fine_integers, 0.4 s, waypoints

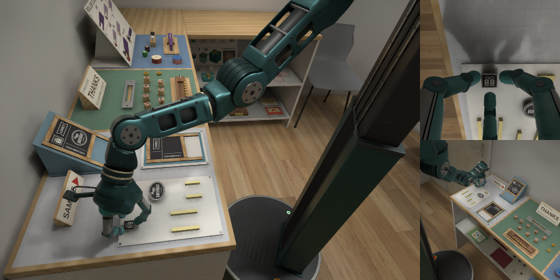R 412 449 887, 0 -1 -100, -2 -100 1, 31, tips 0 -24 152, 21 12 153, -21 12 153. Base. Camera 152 683 1456, 21 -70 -68, -94 -35 7
41227,44867,88665,31328,-269,-15,3143,0,-2403,15242,2080,1201,15269,-2078,1200,15277,0,0,0

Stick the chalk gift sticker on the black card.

41229,44917,87921,31371,-218,-4,3142,0,-2459,15245,2089,1164,15273,-2073,1186,15281,8,0,-2
